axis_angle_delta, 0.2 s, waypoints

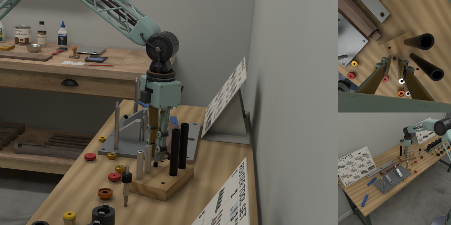R 796 -452 941, 0 0 -100, 26 -96 0, 28. Camera 386 -1909 1558, 28 91 -30, 96 -27 6

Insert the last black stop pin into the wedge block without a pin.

position: 0.0 0.0 -2.0; rotation: -0.47 -0.84 -0.28 0.6
